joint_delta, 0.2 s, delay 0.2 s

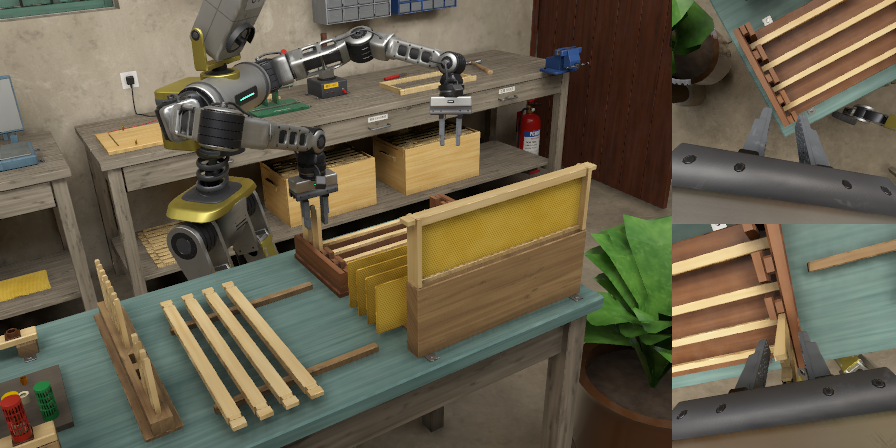R joints 103 41 -117 123 -92 69 119, 350 -145 137, 0 0 -100, -64 -77 0, 36. L joints 108 28 -125 51 -45 73 113, 602 222 240, 5 -29 -96, -98 -17 0, 30. Torso joints 452. Base. Camera 965 -1463 801, -36 83 -42, 93 37 -6

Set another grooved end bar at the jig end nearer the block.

R586562534527594564445500 L502500500501500500502500 T499
